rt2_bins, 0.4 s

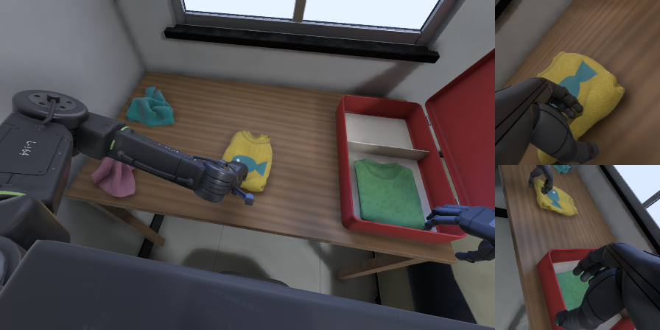R 279 -338 192, 0 1 -100, 77 64 0, 50, tips 12 8 104, 18 71 105, 3 70 105, -11 71 103, -23 73 92. L 401 86 36, -2 0 -100, -98 19 2, 43, tips 13 -11 105, 18 -67 105, 3 -67 106, -11 -67 102, -23 -69 92. Base. Head 10 58. Camera 120 11 612, 52 9 -85, 17 -98 0

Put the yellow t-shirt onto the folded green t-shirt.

0 128 128 128 128 128 128 95 128 128 128 128 128 128 128 128 128 128 128 128 128 128 128 123 151 153 128 129 107 99 128 130 128 128 125 128 128 125 128 128 126 128 128 126 128 128 128 128 128 128
